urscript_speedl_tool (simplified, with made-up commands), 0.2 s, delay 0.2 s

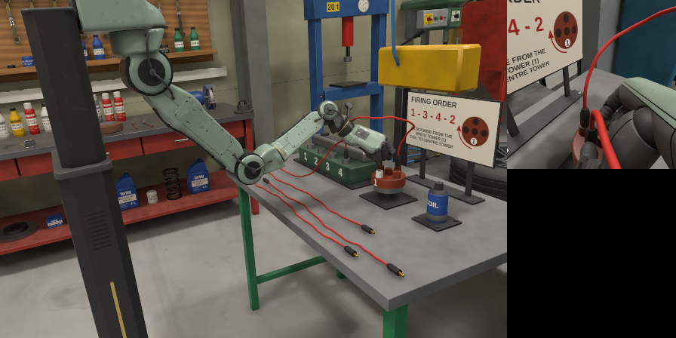R 415 438 1279, 44 84 33, 64 -3 -77, 4, tips 24 38 129, 24 70 131, 8 54 75, -13 52 67. Base. Camera 575, -3 32 95, 100 8 0

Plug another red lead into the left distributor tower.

speedl(in_tool([-0.013, 0.002, 0.019, 0.00, 0.00, 0.00]), a=5)
rq_move(255)
set_thumb([-0.001, -0.007, 0.005])
set_index([-0.002, 0.007, 0.003])
set_middle([0.000, 0.000, 0.000])
set_ring([0.000, 0.000, 0.000])
set_base([0.000, 0.000, 0.00])
